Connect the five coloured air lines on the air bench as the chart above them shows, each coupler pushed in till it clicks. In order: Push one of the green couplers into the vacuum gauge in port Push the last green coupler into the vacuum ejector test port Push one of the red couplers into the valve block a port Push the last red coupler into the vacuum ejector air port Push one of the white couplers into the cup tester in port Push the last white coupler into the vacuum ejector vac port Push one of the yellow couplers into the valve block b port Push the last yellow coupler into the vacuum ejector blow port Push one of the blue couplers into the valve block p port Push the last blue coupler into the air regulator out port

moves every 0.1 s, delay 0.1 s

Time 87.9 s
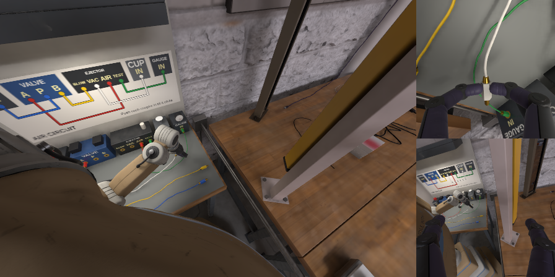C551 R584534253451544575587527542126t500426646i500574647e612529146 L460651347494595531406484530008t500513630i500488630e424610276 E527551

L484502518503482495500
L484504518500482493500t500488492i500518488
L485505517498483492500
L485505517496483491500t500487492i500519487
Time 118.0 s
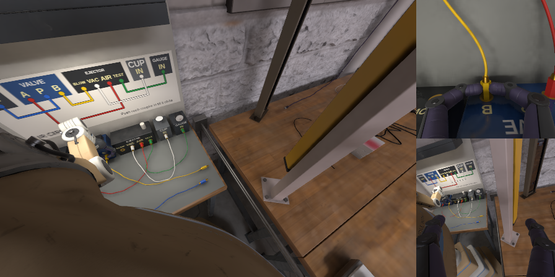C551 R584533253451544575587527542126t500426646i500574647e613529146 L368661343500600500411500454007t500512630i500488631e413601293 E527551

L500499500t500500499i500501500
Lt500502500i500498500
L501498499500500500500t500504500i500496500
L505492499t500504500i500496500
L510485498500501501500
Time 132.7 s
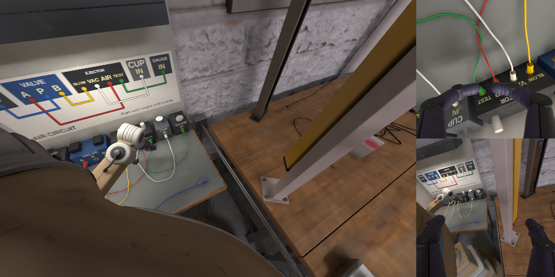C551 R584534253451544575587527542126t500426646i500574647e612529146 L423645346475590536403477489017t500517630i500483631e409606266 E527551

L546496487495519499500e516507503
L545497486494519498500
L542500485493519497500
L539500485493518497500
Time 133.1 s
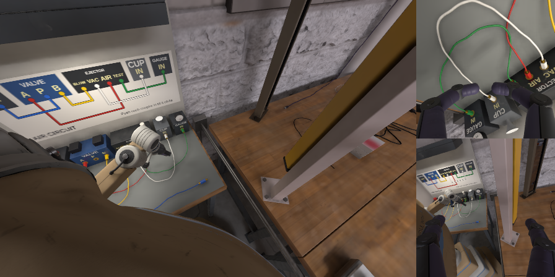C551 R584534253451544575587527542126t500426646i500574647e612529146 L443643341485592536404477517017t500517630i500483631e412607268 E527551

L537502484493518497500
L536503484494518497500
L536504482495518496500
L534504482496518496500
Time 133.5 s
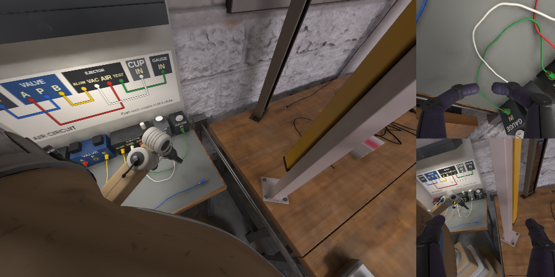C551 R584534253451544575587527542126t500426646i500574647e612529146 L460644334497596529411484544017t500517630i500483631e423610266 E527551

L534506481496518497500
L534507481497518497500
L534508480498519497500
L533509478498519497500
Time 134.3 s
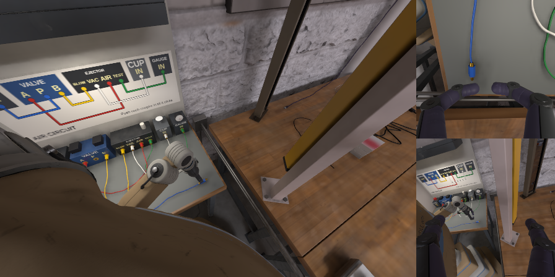C551 R584534253451544575587527542126t500426646i500574647e612529146 L488652319516597519444493582017t500517630i500483631e435612259 E527551

L508504493500505499500
hold
hold
hold
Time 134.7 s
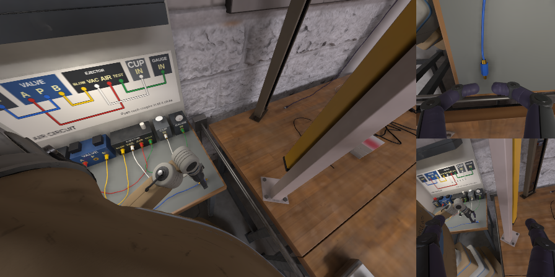C551 R584534253451544575587527542126t500426646i500574647e612529146 L493654315518597517451494587017t500517630i500483631e436612258 E527551

L499499500
L499500500499500501500t500503499i500497499
L499506500497500504500
L498513501494499507500t500503500
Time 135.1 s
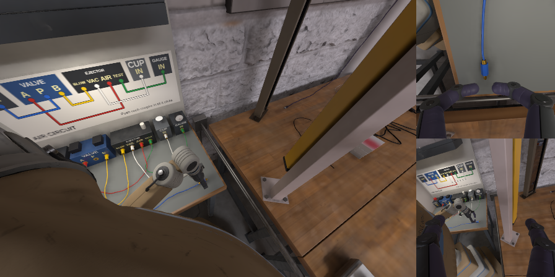C551 R584534253451544575587527542126t500426646i500574647e612529146 L493654315517597516451494587019t500518630i500482631e436612259 E527551

L498519501491499509500i500499500
L499521501490499510500
L499519501492499509500
L499517501494499506500
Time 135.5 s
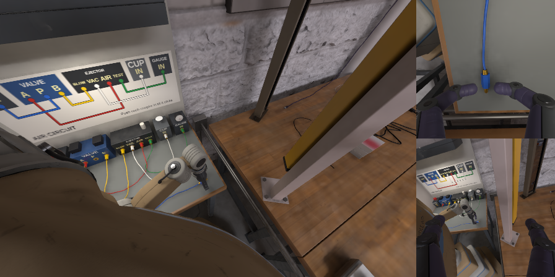C551 R584534253451544575587527542126t500426646i500574647e612529146 L493663315504600504450498587023t500520630i500481630e442612265 E527551

L499514500497500503500
L498510499499500501500
L498505499
hold
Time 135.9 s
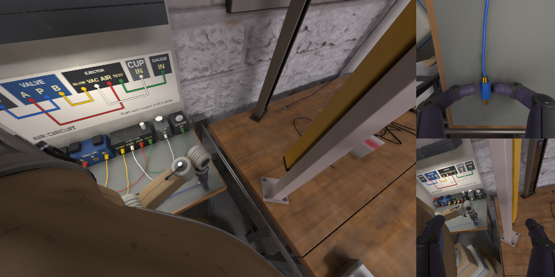C551 R584534253451544575587527542126t500426646i500574647e612529146 L492668315499600500450500587023t500520630i500481630e444612268 E527551

hold
L499499500
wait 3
L498499500
hold
L499499500
hold
hold
Lt500494500i500505500
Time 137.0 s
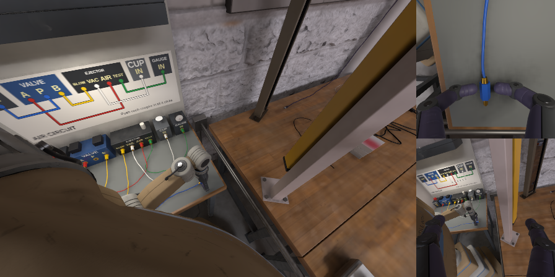C551 R584534253451544575587527542126t500426646i500574647e612529146 L492669315500600500450500587023t500520630i500481630e444612268 E527551

hold
Li500505500
Lt500497500i500505500
Lt500498500i500505500
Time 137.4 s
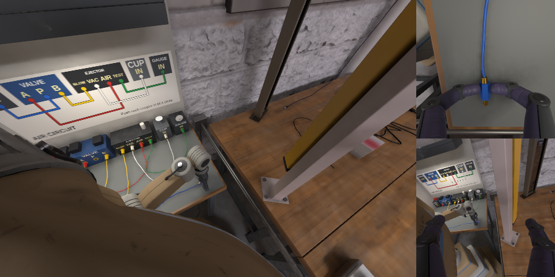C551 R584534253451544575587527542126t500426646i500574647e612529146 L492669315500600500450500587012t500515630i500485630e444612268 E527551

Lt500497500i500505500
Lt500498498i500505497
hold
L498496500t500497498i500506497
L497491500t500496498
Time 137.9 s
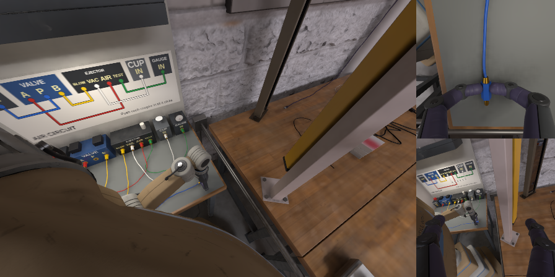C551 R584534253451544575587527542126t500426646i500574647e612529146 L492669316500600500450500587009t500514630i500488630e444612268 E527551

L492485502501498499500i500507497
L485480505503495499500
L474477508505490498500t500495497i500508496
L462475511506486498500t500494497i500509495
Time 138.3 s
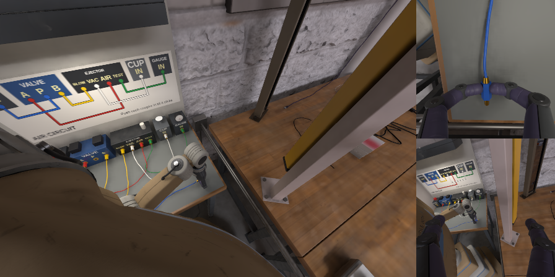C551 R584534253451544575587527542126t500426646i500574647e612529146 L489663317500600502447499585008t500513630i500488631e442612267 E527551

L453476513506484499500e473499492
L449479513505482500500t500493496i500511494
L448482513505482501500
L448485512505482502500t500492495i500513493
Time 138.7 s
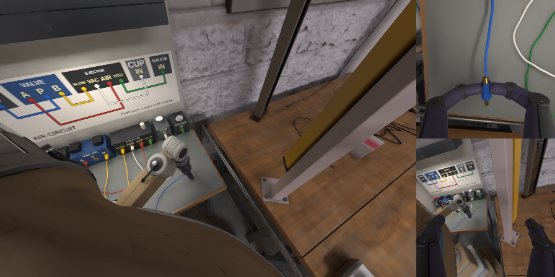C551 R584534253451544575587527542126t500426646i500574647e612529146 L472654322501599510430494571008t500513630i500488631e433612262 E527551

L447487511505481502500
L446490510504481502500t500491495i500514492
L444491509503481502500t500490494i500515491
L445493507502481503500
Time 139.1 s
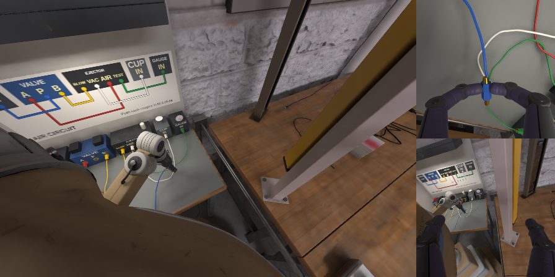C551 R584534253451544575587527542126t500426646i500574647e612529146 L450648326496599516414489549008t500513630i500489631e426611258 E527551

L444495505502481503500i500516490
L444497502501482503500t500489493i500517489
L444499499501481503500
L445501497502481505500t500488493i500518488
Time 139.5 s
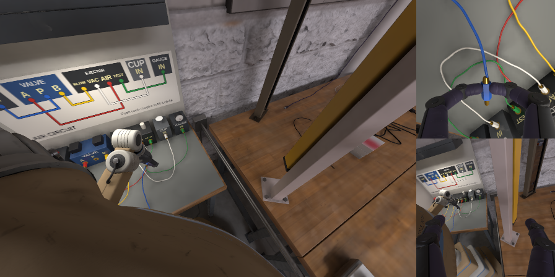C551 R584534253451544575587527542126t500426646i500574647e612529146 L427646328489598517404485525008t500513630i500489631e423610256 E527551

L444503496502482505500t500488492i500519487
L444505494502482505500
L446507493501482504500t500487491i500521486
L446508492500483502500
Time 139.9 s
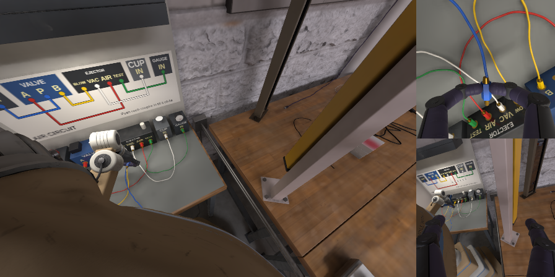C551 R584534253451544575587527542126t500426646i500574647e612529146 L404647326480597515402480499008t500513630i500488631e421609254 E527551

L444510493500483500500t500486491i500522485
L446512494499483498500
L447514497497483495500t500485490i500523483
L450516500496485491500
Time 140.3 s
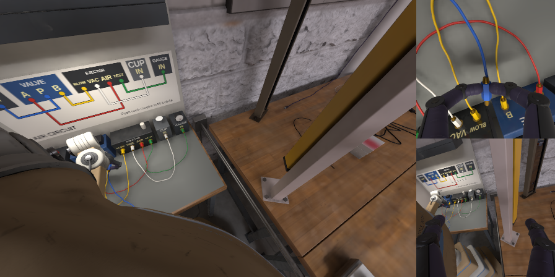C551 R584534253451544575587527542126t500426646i500574647e612529146 L382652323478597510405481475008t500513630i500489631e422610259 E527551

L457516505497487488500t500484489i500524482
L467514509497490488500
L477511512497493489500t500483488i500525481
L485508513498496492500i500526480
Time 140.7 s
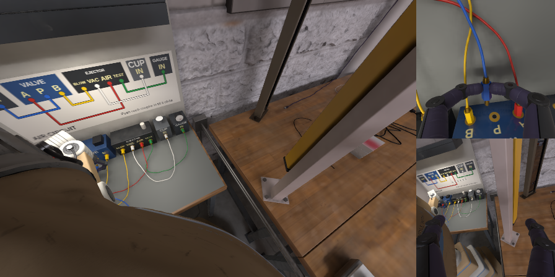C551 R584533253451544575587527542126t500426646i500574647e612529146 L365658324492600502409494458007t500513630i500489631e417607278 E527551

L492504510499498496500
L497501505
hold
hold
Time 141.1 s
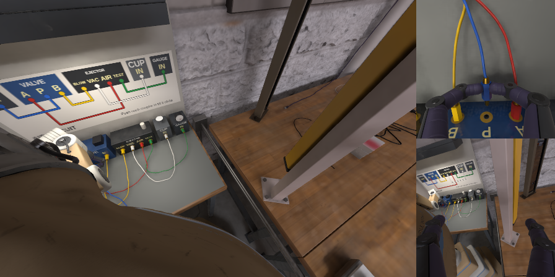C551 R584533253451544575587527542126t500426646i500574647e612529146 L361661328501600500411500455007t500513631i500489631e412603286 E527551

hold
L500499499
hold
L500499498
hold
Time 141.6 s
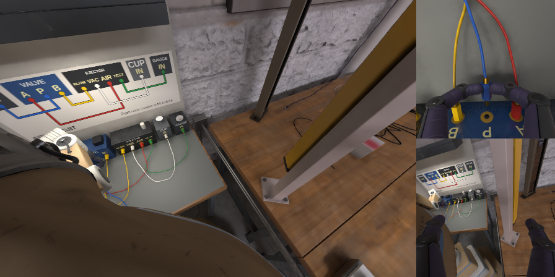C551 R584534253451544575587527542126t500426646i500574647e612529146 L361661328500600500411500455007t500513631i500489631e412603286 E527551

L500499499
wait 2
L498498506
L496496511
L495497513
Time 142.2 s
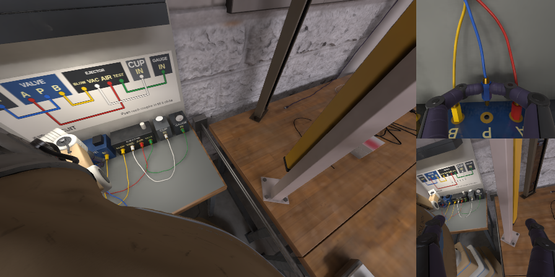C551 R584534253451544575587527542126t500426646i500574647e612529146 L360661329500600500411500455007t500513631i500489631e412603287 E527551

L494498510
L495499509
L496498508
L496498508
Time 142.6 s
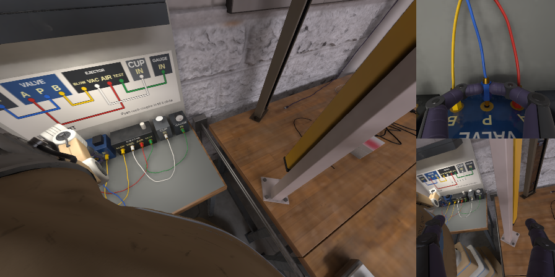C551 R584534253451544575587527542126t500426646i500574647e612529146 L358661334500600500411500455007t500513631i500489631e410600291 E527551

L495498509
L494498510
L493498511
L494498510
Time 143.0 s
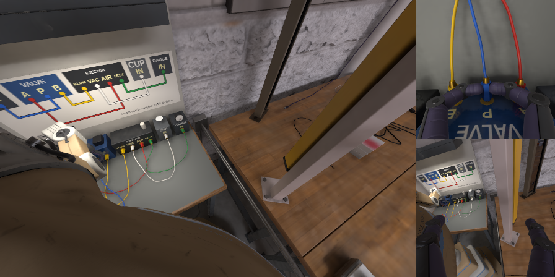C551 R584534253451544575587527542126t500426646i500574647e612529147 L357661337501600500411500454007t500513631i500489631e407597295 E527551

L496498506
L498498502
L500498498
hold
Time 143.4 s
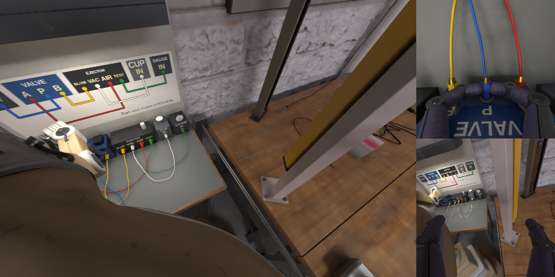C551 R584534253451543575587527542126t500426646i500574647e612529147 L356661338500600500411500454007t500513631i500489631e407597296 E527551

hold
hold
Lt500487491i500520487
L500499500t500495497i500508496
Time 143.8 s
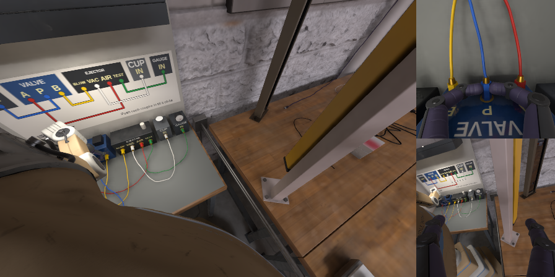C551 R584534253451544575587527542126t500426646i500574647e612529146 L357661337500600500411500455007t500513631i500489631e408598294 E527551

Lt500501500i500499500
L500498499500499500500t500503500i500497500
L500491495t500505500i500495500
L501484490502498501500
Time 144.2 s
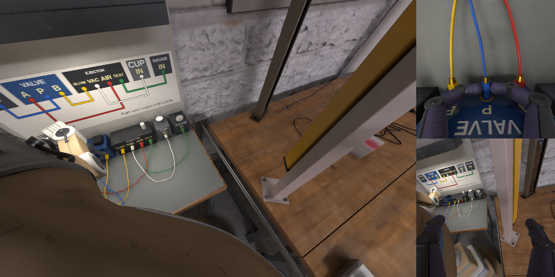C551 R584534253451544575587527542126t500426646i500574647e612529146 L357660337500600500411500454011t500515631i500487631e408597294 E527551

L502481485507495503500t500502500
L503483480511491506500
L503485476514489507500t500499500
L503487474514488506500
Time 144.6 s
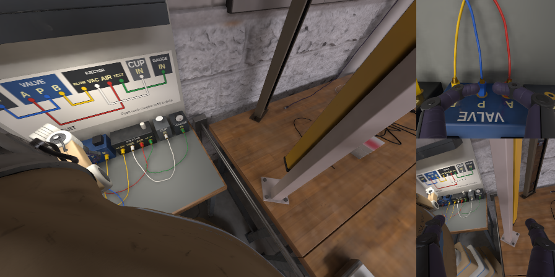C551 R584534253451544575587527542126t500426646i500574647e613529146 L357653331493599511416500446017t500518631i500484631e413603287 E527551

L502489473514487506500
L502490473514487506500
L502491472514487506500
L502492470514486505500e537500515
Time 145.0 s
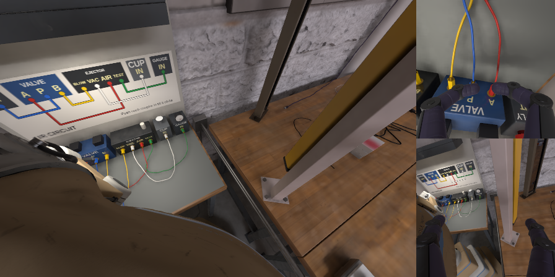C551 R584534253451544575587527542126t500426646i500574647e612529146 L358648321481594529426506433017t500517631i500484631e427609281 E527551

L502493468513486504500e531495524
L503494465511485503500
L503495462507483500500
L504495460503481496500
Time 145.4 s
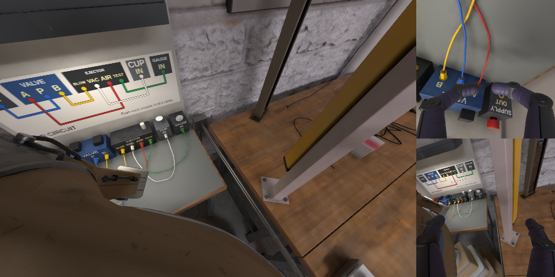C551 R584533253451544575587527542126t500426646i500574647e612529146 L359645308469586541440516421017t500517631i500484631e440607291 E527551

L503496459499481493500
L503498460497482492500
L503499461496482492500
L504500464496482492500
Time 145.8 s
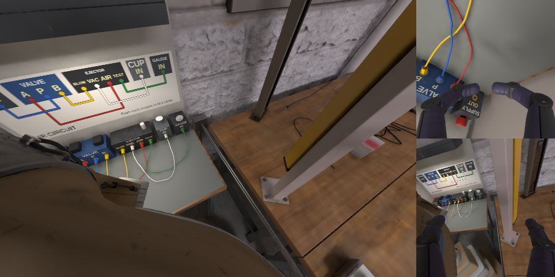C551 R584533253451544575587527542126t500426646i500574647e612529146 L361644291467589531465519408017t500517631i500484631e442610282 E527551

L504501466496482492500
L504502466495482492500
L504503465495482492500
L505504466495482493500
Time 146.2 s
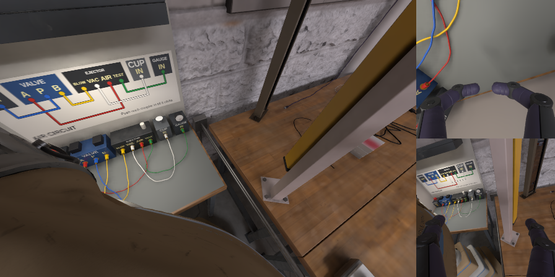C551 R584533253451544575587527542126t500426646i500574647e612529146 L363645276471594517492516402017t500517631i500484631e441612266 E527551

L505505466495481494500
L505507466496482495500
L505508465497481497500
L506509466497481498500
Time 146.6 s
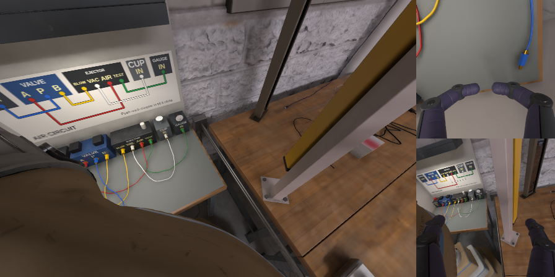C551 R584533253451544575587527542126t500426646i500574647e612529147 L366648261476597505520509402017t500517631i500484631e441612254 E527551

L506510469497482499500
L505511472498484500500
L503510478498488500500
L503508484499492500500
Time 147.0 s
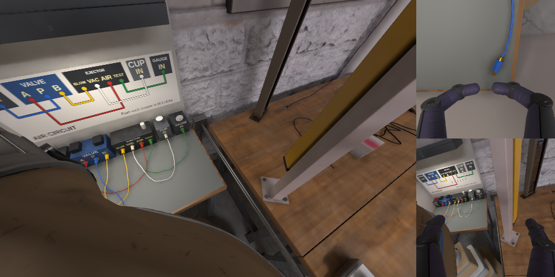C551 R584533253451544575587527542126t500426646i500574647e612529147 L368652249477597496543507410017t500517631i500484631e444611251 E527551

L501504491499496500500
L500501498
hold
hold
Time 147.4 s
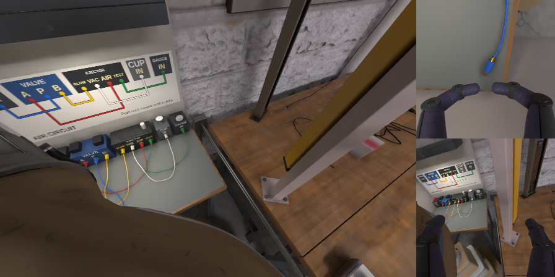C551 R584533253451544575587527542126t500426646i500574647e612529147 L369654245477597494548506412017t500517631i500484631e445611251 E527551

hold
hold
L499500502
hold
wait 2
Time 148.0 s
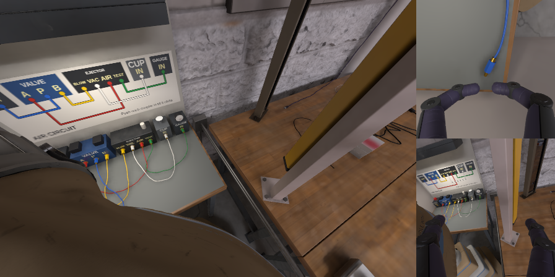C551 R584533253451544575587527542126t500426646i500574647e612529147 L369654246477597494548505412017t500517631i500484631e445611251 E527551

L501503500500504498500t500503500i500497500
L503506499501509495500
L503509499501512493500
L503511499500513492500
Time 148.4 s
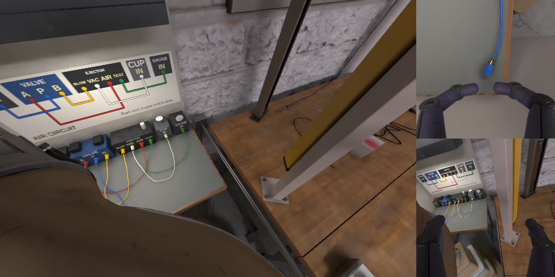C551 R584533253451544575587527542126t500426646i500574647e612529147 L370656245481598496541504409021t500520631i500482631e444611253 E527551

L502512498500514492500
L501512498500513492500t500500499
L500512499500513492500
L500512500500513493500
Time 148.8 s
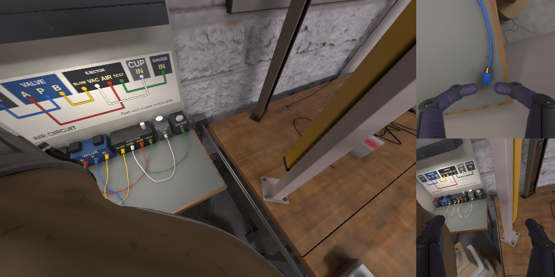C551 R584533253451544575587527542126t500426646i500574647e612529147 L371661245492600499522501403022t500520630i500481631e440612255 E527551

L500512500500511494500
L500512501500508496500
L499511500500504498500
L500510501
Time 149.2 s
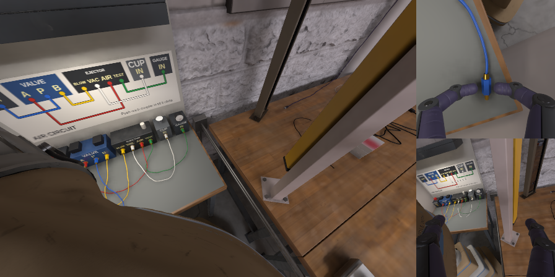C551 R584533253451544575587527542126t500426646i500574647e612529147 L371666245500600500508500400022t500520630i500481631e436612256 E527551

L500506500
hold
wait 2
Lt500495500i500505499
hold
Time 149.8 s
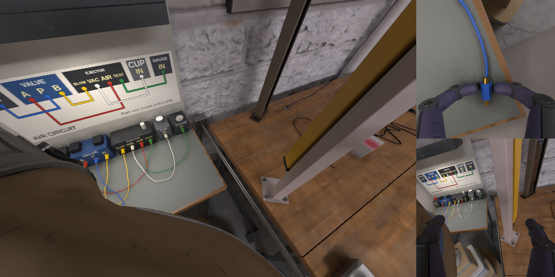C551 R584533253451544575587527542126t500426646i500574647e612529147 L371669244500600500508500400022t500520630i500481631e436612258 E527551

Li500505500
Lt500497500i500505500
Li500505500
Lt500497500i500505500
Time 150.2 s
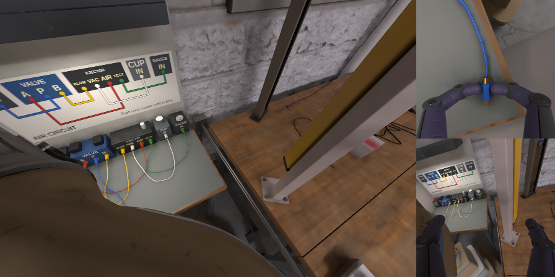C551 R584533253451544575587527542126t500426646i500574647e612529147 L371669244500600500508500400012t500515630i500486631e436612258 E527551

Lt500499499i500504498
Li500505497
L499497501t500497498i500506497
L498491502t500495498i500506497
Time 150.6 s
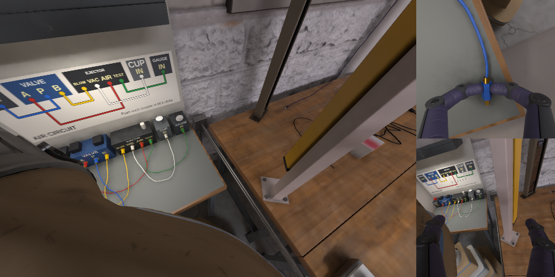C551 R584533253451544575587527542126t500426646i500574647e612529147 L371669244500600500508500400009t500515630i500489630e436612258 E527551

L497484504499502501500i500507497
L495480507496506502500t500494497i500508496
L493478513494510504500i500509495
L489477519492513505500t500493496i500510494e498495474
